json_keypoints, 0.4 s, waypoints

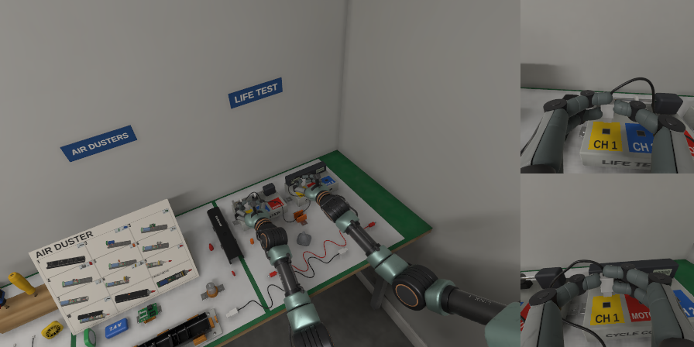R 875 -115 915, 98 -2 -18, -3 -100 0, 6, tips 0 -15 130, 12 3 131, -12 13 130. L 872 140 915, 98 5 -17, 5 -100 -2, 5, tips 0 15 130, 12 -2 131, -12 -13 131. Base. Camera 98 322 1731, 72 -24 -65, -41 -90 -12
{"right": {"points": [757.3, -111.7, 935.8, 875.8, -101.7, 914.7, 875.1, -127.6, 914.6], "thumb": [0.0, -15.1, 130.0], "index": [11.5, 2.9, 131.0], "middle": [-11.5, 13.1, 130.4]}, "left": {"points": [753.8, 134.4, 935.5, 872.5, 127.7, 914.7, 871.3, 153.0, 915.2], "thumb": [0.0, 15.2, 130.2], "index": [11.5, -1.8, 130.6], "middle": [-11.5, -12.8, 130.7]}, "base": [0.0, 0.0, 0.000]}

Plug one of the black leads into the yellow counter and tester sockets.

{"right": {"points": [761.9, -107.1, 911.4, 880.2, -99.5, 890.3, 879.8, -119.5, 890.2], "thumb": [0.0, 0.8, 120.0], "index": [11.5, -8.6, 123.6], "middle": [-11.5, 1.7, 125.0]}, "left": {"points": [758.8, 134.3, 911.3, 877.3, 130.0, 890.6, 876.4, 150.0, 891.0], "thumb": [0.0, 3.2, 123.3], "index": [11.5, 6.1, 125.7], "middle": [-11.5, -2.8, 126.7]}, "base": [0.1, 0.0, 0.000]}
